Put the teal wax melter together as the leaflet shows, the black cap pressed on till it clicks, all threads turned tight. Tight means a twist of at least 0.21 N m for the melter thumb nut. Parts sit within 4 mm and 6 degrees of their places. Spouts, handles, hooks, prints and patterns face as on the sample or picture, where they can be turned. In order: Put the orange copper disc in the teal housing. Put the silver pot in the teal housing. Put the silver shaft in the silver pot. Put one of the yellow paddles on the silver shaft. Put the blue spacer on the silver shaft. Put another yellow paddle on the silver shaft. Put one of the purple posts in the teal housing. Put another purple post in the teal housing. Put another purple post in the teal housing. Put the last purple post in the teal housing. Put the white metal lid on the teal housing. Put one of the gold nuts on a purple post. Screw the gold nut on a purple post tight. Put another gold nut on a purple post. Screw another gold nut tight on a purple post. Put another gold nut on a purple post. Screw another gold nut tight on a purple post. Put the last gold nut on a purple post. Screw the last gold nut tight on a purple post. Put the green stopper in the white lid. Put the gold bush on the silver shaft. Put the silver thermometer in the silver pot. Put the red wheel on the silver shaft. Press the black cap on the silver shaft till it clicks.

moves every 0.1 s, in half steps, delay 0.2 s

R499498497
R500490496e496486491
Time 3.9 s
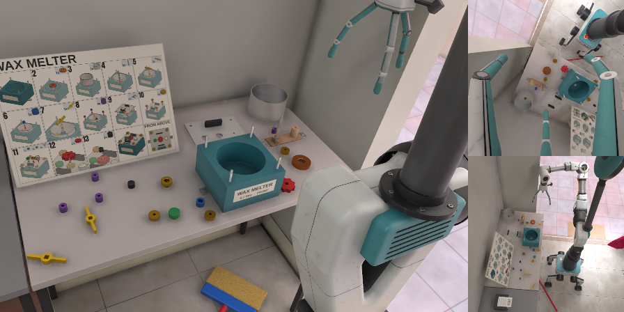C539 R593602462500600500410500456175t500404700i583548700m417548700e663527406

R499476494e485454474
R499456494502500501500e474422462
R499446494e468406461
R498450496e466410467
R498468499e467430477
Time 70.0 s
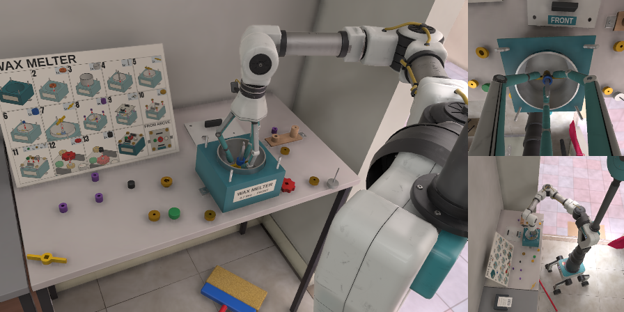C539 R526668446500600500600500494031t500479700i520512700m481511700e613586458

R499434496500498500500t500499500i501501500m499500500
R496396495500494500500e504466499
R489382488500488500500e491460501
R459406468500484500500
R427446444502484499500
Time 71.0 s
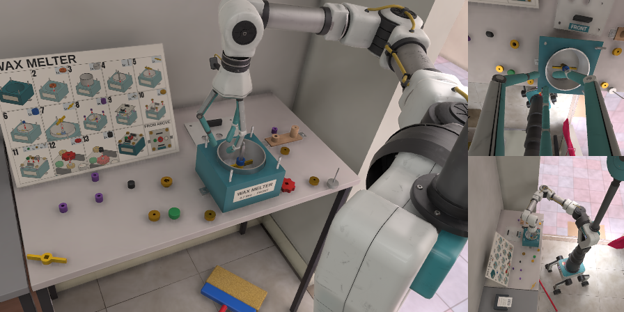C539 R511649436500600500600500506032t500477700i520512700m480511700e596579460

R386534414501484502500e368512477
R386534414500484503500e372516469
R386534414500482503500
R386534414500482503500
R386534414501484502500
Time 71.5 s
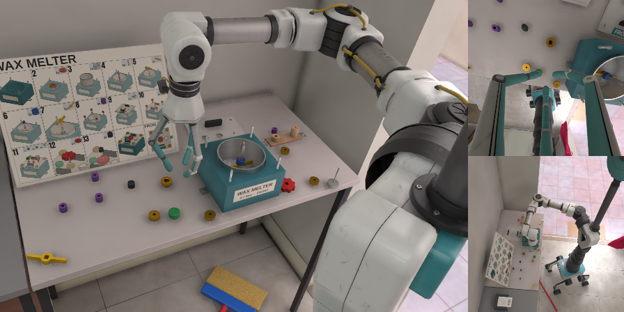C539 R488656419501600500598499517032t500477700i520512700m480511700e567581457

R386534414501484502500
R386534414501484502500
R386534414500484503500
R386534414500484503500
R386532417500484503500
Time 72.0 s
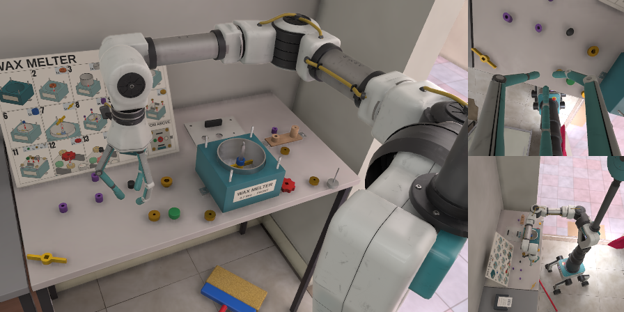C539 R464664402501600500596499529032t500477700i520512700m480511700e540586445

R387534416501484502500
R387534416501484502500
R391534418501484502500
R408538431501486502500
R433540448500488503500
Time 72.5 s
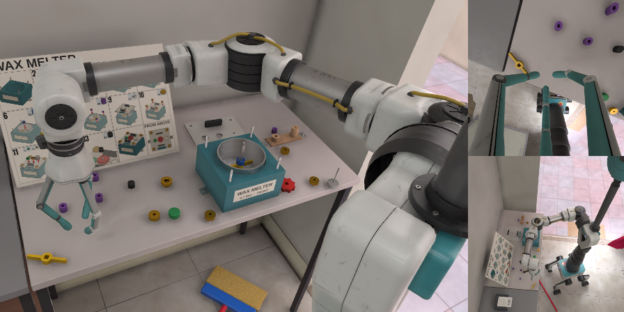C539 R440671385501600500592500540032t500477700i520512700m480511700e518590425

R461528469
R484514485
R495504494
R500500497501500502500
hold
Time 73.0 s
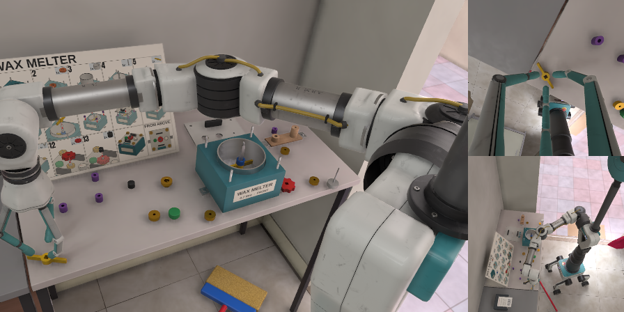C539 R426678375500600500588500547032t500477700i520512700m480511700e508594409

hold
hold
hold
R500498500
hold
R502498499
